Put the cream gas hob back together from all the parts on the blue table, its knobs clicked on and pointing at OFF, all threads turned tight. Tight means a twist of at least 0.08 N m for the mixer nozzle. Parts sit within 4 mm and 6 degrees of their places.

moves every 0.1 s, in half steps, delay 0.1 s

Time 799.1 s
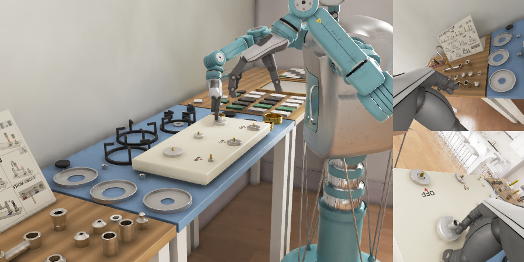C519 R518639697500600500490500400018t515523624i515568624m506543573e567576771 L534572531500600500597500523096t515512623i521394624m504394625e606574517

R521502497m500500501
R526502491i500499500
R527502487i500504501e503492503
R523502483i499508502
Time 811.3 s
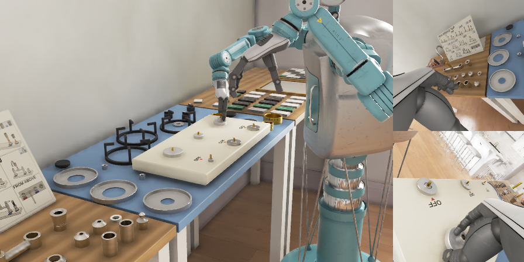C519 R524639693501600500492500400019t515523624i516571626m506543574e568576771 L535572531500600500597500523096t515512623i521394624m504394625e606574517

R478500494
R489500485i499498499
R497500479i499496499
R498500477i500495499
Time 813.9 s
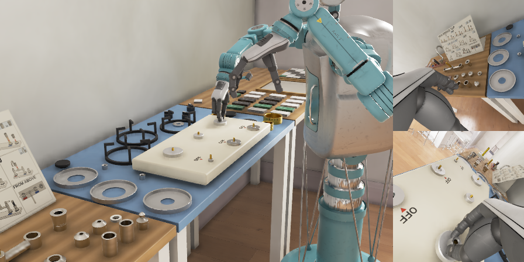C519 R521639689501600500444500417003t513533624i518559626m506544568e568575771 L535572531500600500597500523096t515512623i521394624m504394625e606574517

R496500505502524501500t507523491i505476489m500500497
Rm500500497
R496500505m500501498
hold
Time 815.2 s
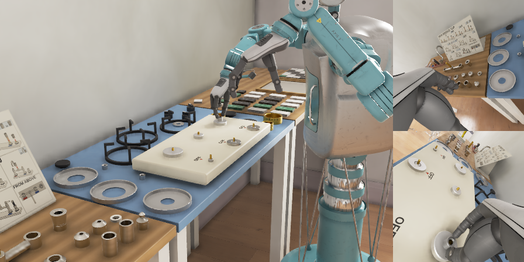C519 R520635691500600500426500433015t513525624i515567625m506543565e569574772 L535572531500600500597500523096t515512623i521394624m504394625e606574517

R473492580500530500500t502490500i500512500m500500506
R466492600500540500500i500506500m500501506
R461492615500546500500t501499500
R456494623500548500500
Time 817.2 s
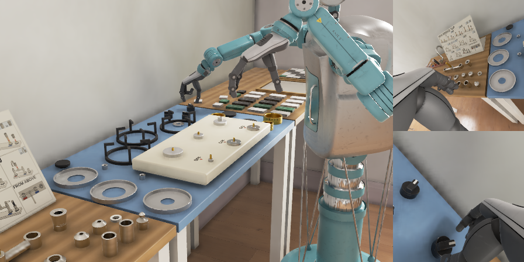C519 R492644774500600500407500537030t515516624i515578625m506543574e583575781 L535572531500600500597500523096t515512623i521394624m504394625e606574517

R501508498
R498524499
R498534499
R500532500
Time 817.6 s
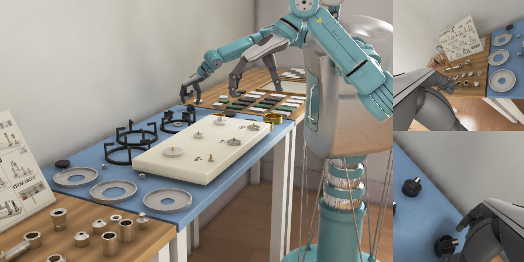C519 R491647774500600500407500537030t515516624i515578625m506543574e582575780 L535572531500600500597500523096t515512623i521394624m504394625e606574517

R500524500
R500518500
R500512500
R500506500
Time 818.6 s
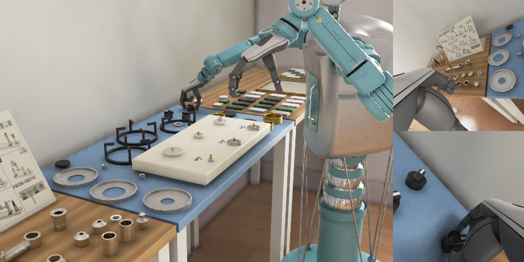C519 R491653774500600500407500537026t515518624i515576625m506543574e581578779 L535572531500600500597500523096t515512623i521394624m504394625e606574517

R499500502t500503500i500496500
Rt500503500i500496500
Rt500503500i500496500
Rt500499500i500501500
Rt500504499i500496499
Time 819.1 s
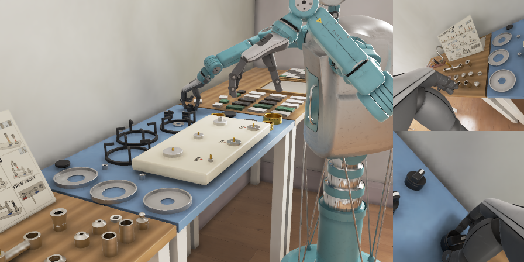C519 R491653774500600500407500537021t515522624i515571625m506543574e581578779 L535572531500600500597500523096t515512623i521394624m504394625e606574517

Rt501509498i501491498m500500497
Rt501513498i502488498
Rm500500497
Ri501489498m500500497
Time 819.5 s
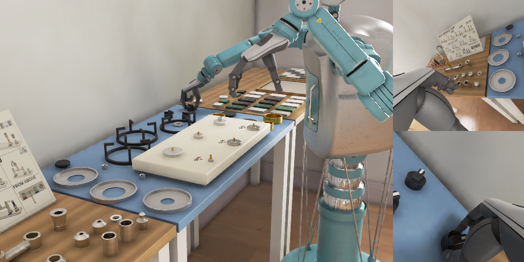C519 R491653774500600500407500537018t515524624i516570625m506543571e581578779 L535572531500600500597500523096t515512623i521394624m504394625e606574517

Ri501488498m500500497
Ri501488497m500500497
R500496500t501512497m500500497
R500492500
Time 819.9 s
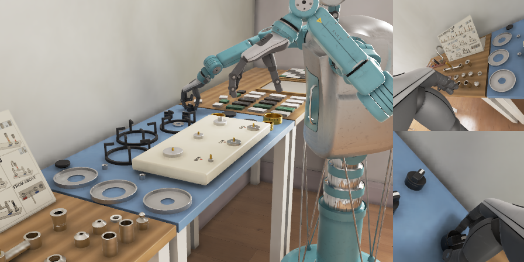C519 R491652774500600500407500537018t515523624i516569625m506543567e581578779 L535572531500600500597500523096t515512623i521394624m504394625e606574517

R504486490500498500500m500500497
R509484471500496500500
R515478447500492500500
R522470423500490500500m500501498
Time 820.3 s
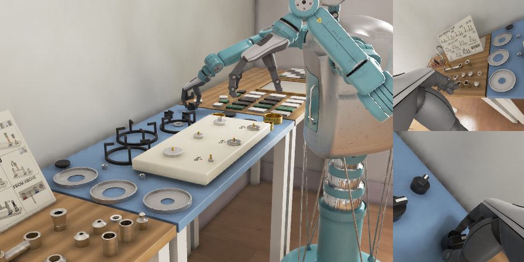C519 R493650770500600500406500535018t515524624i515570625m506543564e582577780 L535572531500600500597500523096t515512623i521394624m504394625e606574517

R526462403500488500500e505486504
R531456389500484500500e497486500
R534452379500482500500e490488496
R535452374498482499500e475488489
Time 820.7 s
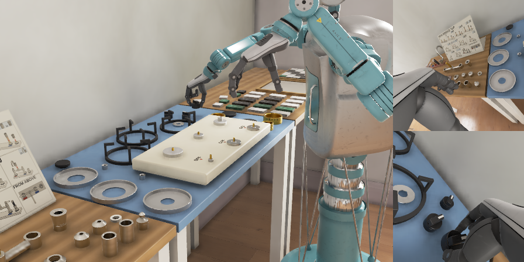C519 R499640745499600500403499524019t515524624i515570625m506544563e582574780 L535572531500600500597500523096t515512623i521394624m504394625e606574517

R534458373500484497500
R532466372500484497500
R535472369500482500500
R538478368500480500500
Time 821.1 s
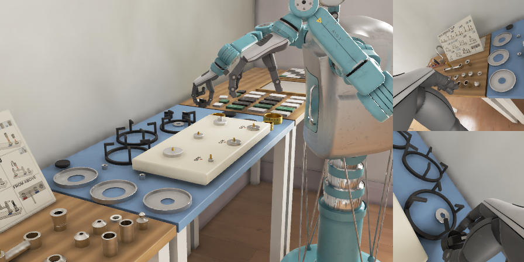C519 R505633722500600500401500514019t515524624i515570625m506544563e576573777 L535572531500600500597500524096t515512623i521394624m504394625e606574517

R538480368498482499500e433500446
R535482369498482499500e428496437
R535486369500482500500e425500424
R536496367500482500500e426506414
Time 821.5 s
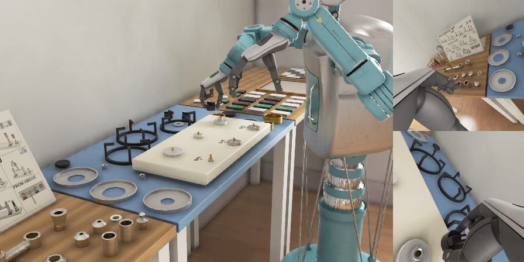C519 R513629694500600500400500500019t515524624i515570625m506544563e562574766 L535572531500600500597500523096t515512623i521394624m504394625e606574517

R535502366498482499500
R536506367498480499500
R535508369500480500500
R535508369500482500500e457512382
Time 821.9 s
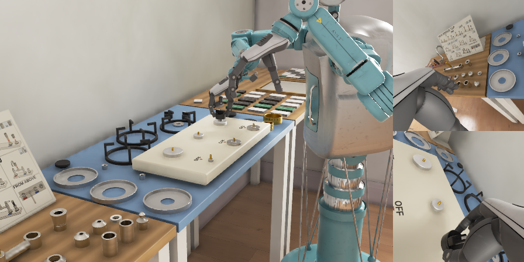C519 R521629666500600500401500487019t515524624i515570625m506544563e547576746 L535572531500600500597500523096t515512623i521394624m504394625e606574517

R535508374498484499500e468508385
R532508387497484500500e480508398
R525510410499486502500
R517512435500490500500
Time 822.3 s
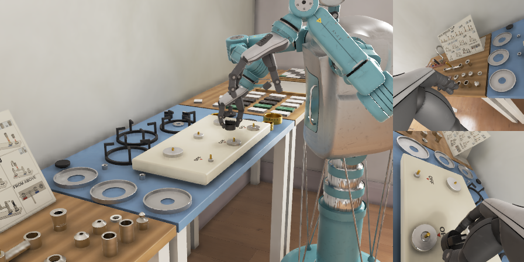C519 R528631639500600500403500474019t515524624i515570625m506544563e540579718 L535572531500600500597500524096t515512623i521394624m504394625e606574517

R511510460
hold
hold
hold
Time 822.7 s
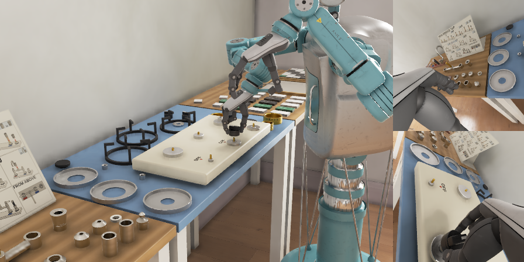C519 R530633634500600500404500472019t515524624i515570625m506544563e540580713 L535572531500600500597500523096t515512623i521394624m504394625e606574517

R500500500
hold
R500504500499500502500
R500510500
R500516500
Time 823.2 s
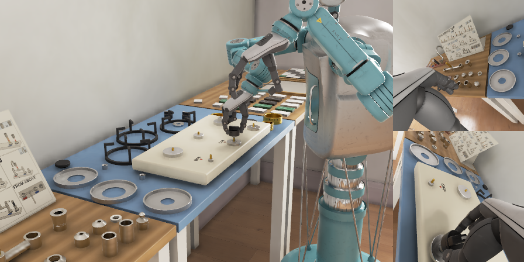C519 R530633634500600500404500472019t515524624i515570625m506544563e540581713 L535572531500600500597500523096t515512623i521394624m504394625e606574517

R500520500
R500518500
R500516500
R500514500
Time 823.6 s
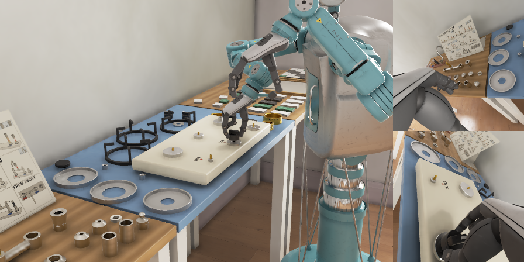C519 R530637634500600500404500472019t515523624i515570625m506544563e540583713 L535572531500600500597500523096t515512623i521394624m504394625e606574517

R500512500
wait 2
Rt501509498i501492498
Rt500503500i500497500
Rt500499500i500501500
Rt500499500i500501500
Rt500498500i500502500
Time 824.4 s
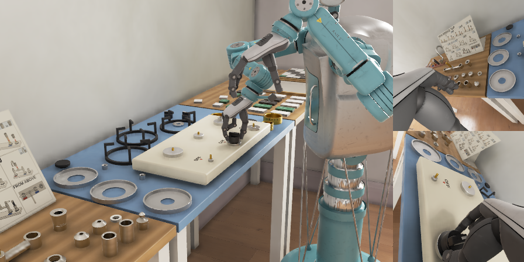C519 R530639634500600499404500472021t515522624i515571625m506544563e541584713 L535572531500600500597500523096t515512623i521394624m504394625e606574517

Rt500498500i500502500
Rt500495500i500505500m500500502
Rt500495500i500505500m500499506
hold
Ri500502500m500500506
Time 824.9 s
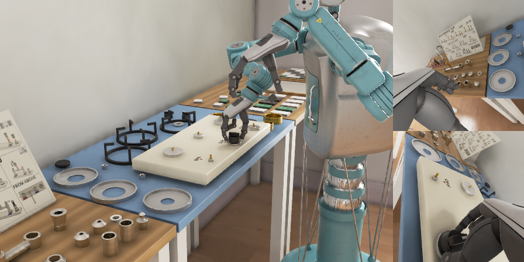C519 R530639634500600500404500472027t515518624i515576625m506544565e541584713 L535572531500600500597500523096t515512623i521394624m504394625e606574517

Rm500500506
R500498500
R500496500m500500503
R500488500
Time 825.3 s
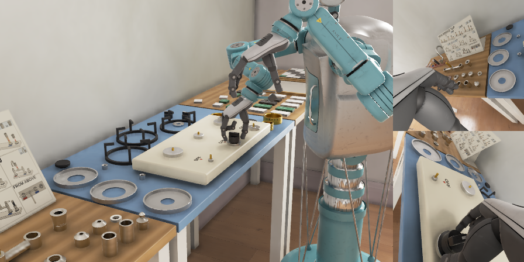C519 R530639634500600500404500472030t515516624i515577625m506543573e541584713 L535572531500600500597500523096t515512623i521394624m504394625e606574517

R500478500
R500468500e496476499
R500464500
R500474500
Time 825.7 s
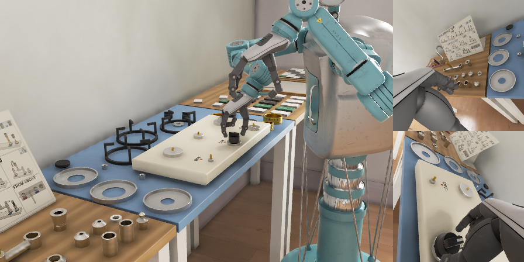C519 R530635634500600500404500472030t515516624i515577625m506543574e540581713 L535572531500600500597500523096t515512623i521394624m504394625e606574517

hold
hold
hold
hold
R519496506501502498500
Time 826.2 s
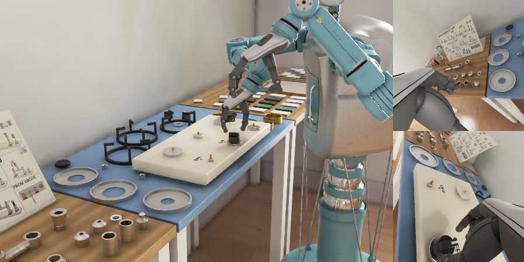C519 R530631634500600500404500472030t515516624i515578625m506543574e540579714 L535572531500600500597500523096t515512623i521394624m504394625e606574517

R535494512t500504500i500496500
R539496510500502500500t500501500i500499500
R530502508t500505500i500496500
R517508504t500499500i500501500
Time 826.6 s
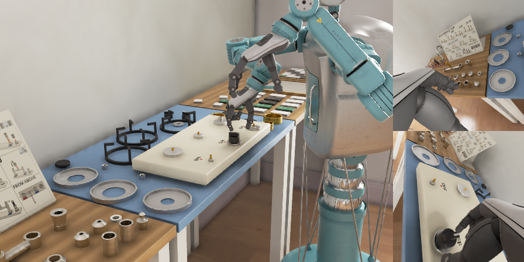C519 R535631636500600500404500473027t515518624i515575625m506543574e540580714 L535572531500600500597500523096t515512623i521394624m504394625e606574517

R506514502
R500520500
R500526500
R502532501i500503501
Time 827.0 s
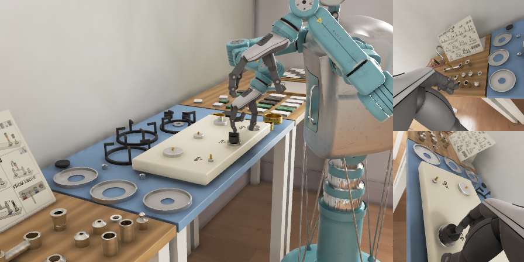C519 R537632636499600499403499474027t515517624i515574624m506543574e540582713 L535572531500600500597500523096t515512623i521394624m504394625e606574517

R503538503
R503538503i500505502
R503534503i500506502
R503524503i501507503e500500497
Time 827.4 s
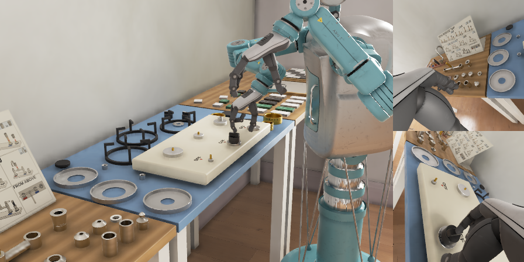C519 R537633636496600498404495474026t515517624i515573624m506543574e541582714 L535572532500600500597500523096t515512623i521394624m504394625e606574517

R503512503i501508503
R502502501i501509502
R497496500
R487494497
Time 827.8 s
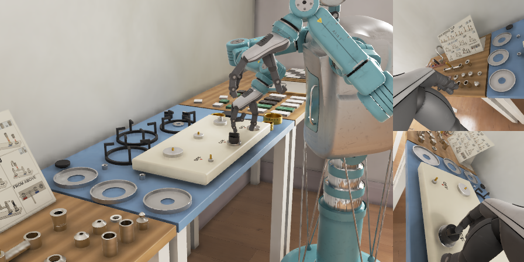C519 R538632636498600499404498474027t515517624i515575626m506543574e540581713 L535572531500600500597500523096t515512623i521394624m504394625e606574517

R476494495i500502500
R465498491i499497499
R461508490i499495499
R475522492
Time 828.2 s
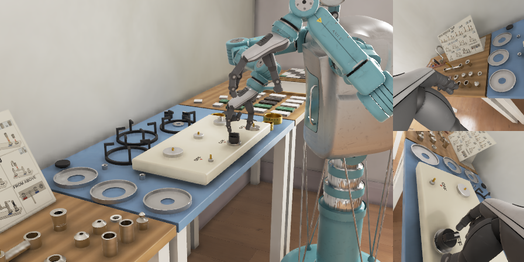C519 R533631635500600500404500474030t515517624i515580626m506543574e540580713 L535572531500600500597500523096t515512623i521394624m504394625e606574517

R491536498i500498500
R500536500
R502530501
R500518500
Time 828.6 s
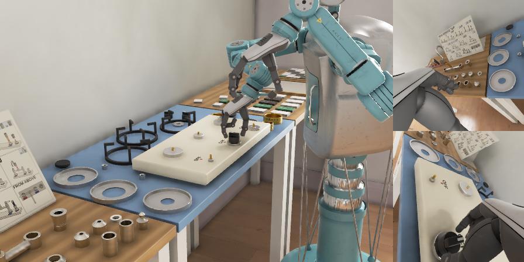C519 R530638634500600500404500474028t515517624i515577625m506543574e541584713 L535572531500600500597500523096t515512623i521394624m504394625e606574517

hold
hold
hold
Rt500504500i500495500
hold
